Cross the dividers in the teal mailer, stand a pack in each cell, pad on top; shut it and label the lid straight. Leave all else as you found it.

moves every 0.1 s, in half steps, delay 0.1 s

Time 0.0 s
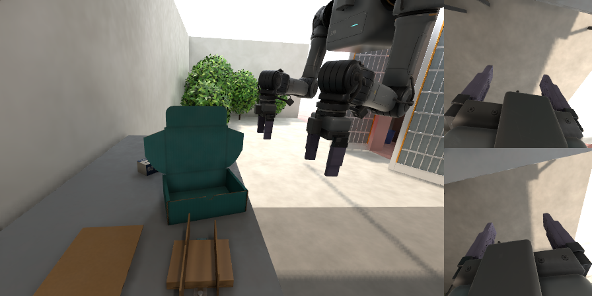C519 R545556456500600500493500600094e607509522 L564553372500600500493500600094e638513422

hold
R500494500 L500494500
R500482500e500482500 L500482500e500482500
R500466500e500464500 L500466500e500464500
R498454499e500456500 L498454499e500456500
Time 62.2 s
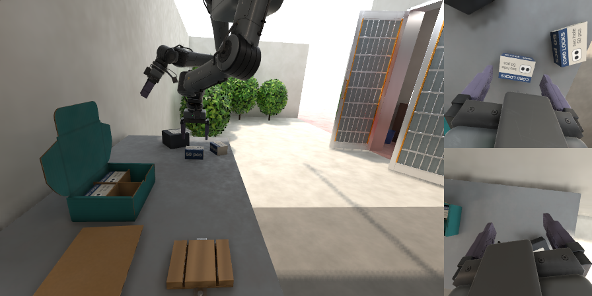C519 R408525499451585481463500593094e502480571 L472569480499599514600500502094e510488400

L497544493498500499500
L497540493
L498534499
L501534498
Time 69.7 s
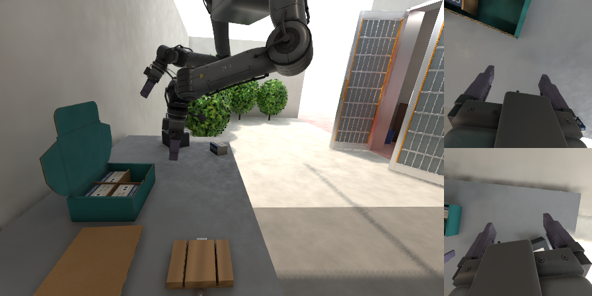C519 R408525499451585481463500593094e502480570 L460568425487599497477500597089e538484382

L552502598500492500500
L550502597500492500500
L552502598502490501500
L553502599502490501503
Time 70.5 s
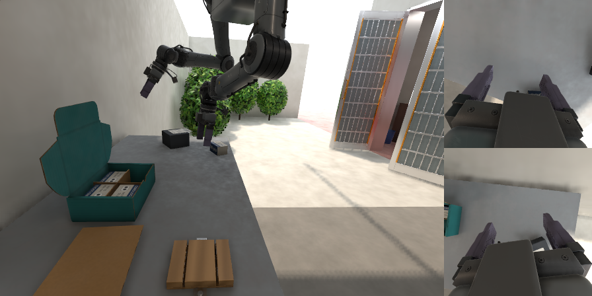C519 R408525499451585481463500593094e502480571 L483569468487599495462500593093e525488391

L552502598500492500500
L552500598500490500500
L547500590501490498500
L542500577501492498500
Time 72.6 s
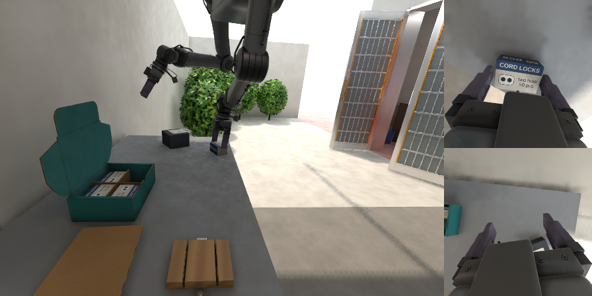C519 R408525499451585481463500593094e502480570 L499582498487599494452499588093e521491421

hold
hold
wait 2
L498478496
L493456488
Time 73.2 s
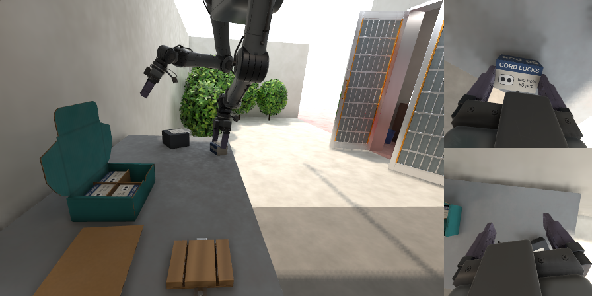C519 R408525500451585481463500593094e502480570 L499580498487599494452499588083e521491420

L474452463500504500500
L456460433500508500500
L444468416500510500500
L443474413500510500500
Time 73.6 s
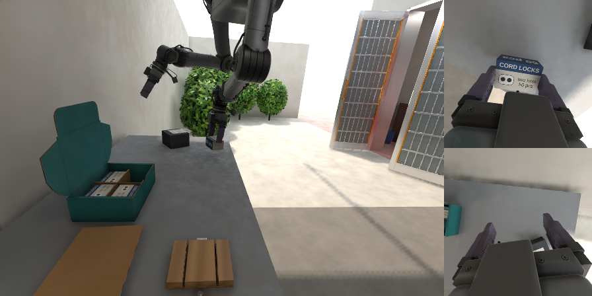C519 R408525499451585480463500593094e502480570 L491571485487599495457499590083e520491405

L442476414500510500500
L440478413499510502500
L442478412499510502500
L443478413500510500500
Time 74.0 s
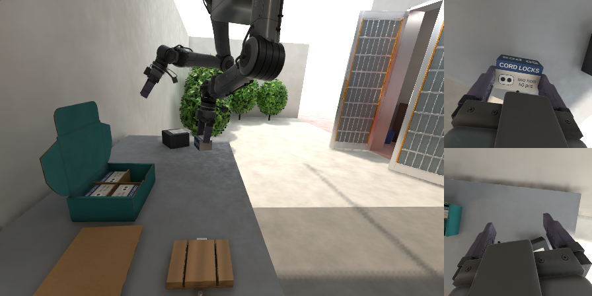C519 R408525499451585480463500593094e502480570 L478566466486599496464499593083e526488391

L443478413498510499500
L442478414498510499500e538492483
L440476413500510500500e538494494
L439476412499510502500e539498510
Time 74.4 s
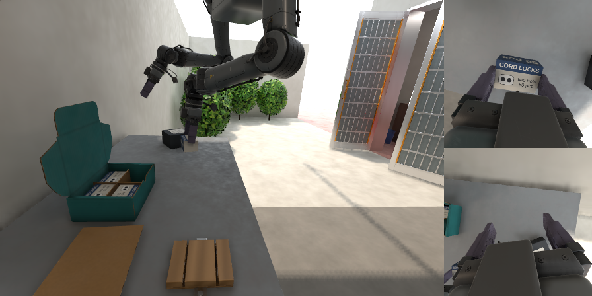C519 R408525499451585480463500593094e502480570 L465561447487599497472499596083e536486388

L443478413499510502500e534504525
L442476414500510500500e523508537
L440476411500510500500
L440476411500510500500
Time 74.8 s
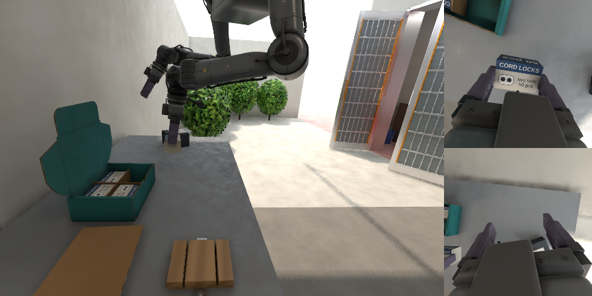C519 R408525499451585480463500593094e502480570 L454556431486599498479499598083e541487393

L440476411497508501500
L442478412497508501500
L441488409500512500500
L445504417500512500500
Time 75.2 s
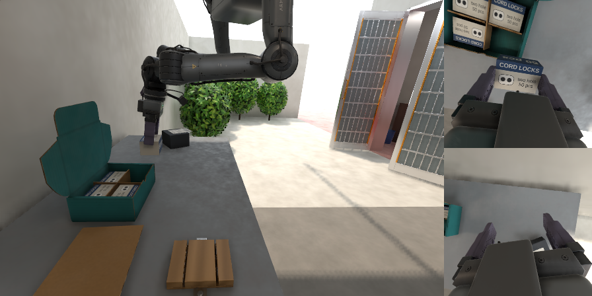C519 R408525500451585481463500593094e502480571 L440552409486599499488499599083e533491406

L459530440499510502500
L476548464499508502500
L492536483498504499500
L498512496
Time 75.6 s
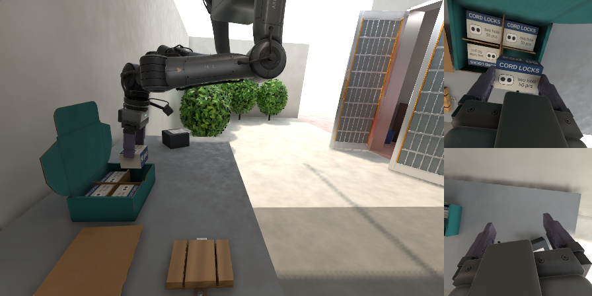C519 R408525499451585480463500593094e502480571 L434559400486599500494499600083e527490400

hold
L502500501
hold
hold
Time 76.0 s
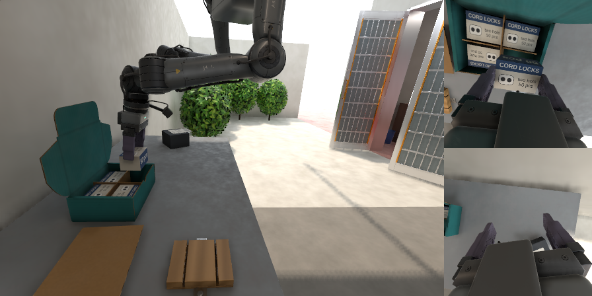C519 R408525499451585480463500593094e502480571 L434560400486599499494500600083e526490399

L499518502
L499538502500502500500
L501544498
L499540497
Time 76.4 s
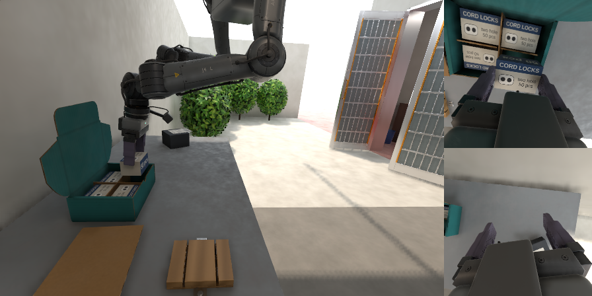C519 R408525499451585481463500593094e502480571 L434565400486599499495500600083e526489396

L501534496
L502528494
L501524496
L499522497
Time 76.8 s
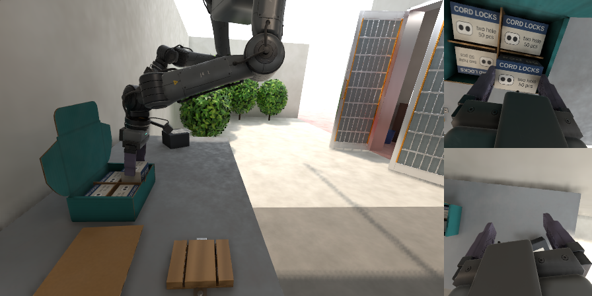C519 R408525499451585481463500593094e502480571 L434572399486599499495500600083e524488393

L499520497
L500518500
L502512501
L500504500
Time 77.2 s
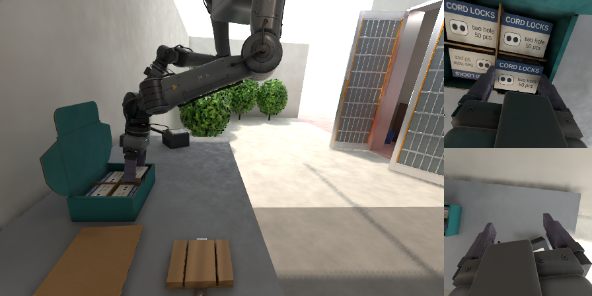C519 R408525500451585481463500593094e502480571 L434577399486599499495500600083e523488392

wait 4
L500500500500500500503
hold
L500488500
L499468502
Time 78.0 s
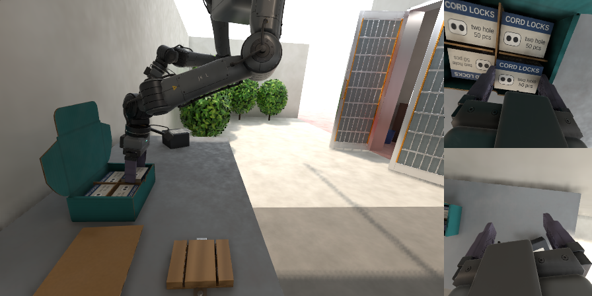C519 R408525499451585481463500593094e502480571 L434577399486599499495500600083e523488392

L505456489496504502500e520498489
L520458467492514504500
L532468439485526507488
L540482421479542513500
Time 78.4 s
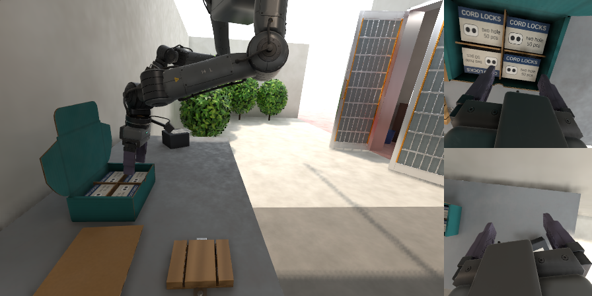C519 R408525500451585480463500593094e502480570 L436568394483599496502504600086e530486386

L546490411474550516479
L553494405474550516500
L552496402474548516471
L552496402474548516500
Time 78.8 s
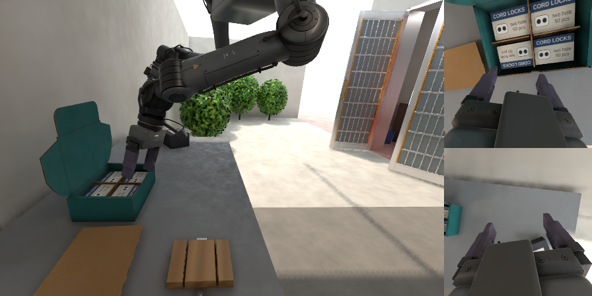C519 R408525499451585480463500593094e502480570 L447566374469594486535525590063e543472363

L552494402474548516491
L551494404474546516500
L551494404473546515491
L551496404473548515500
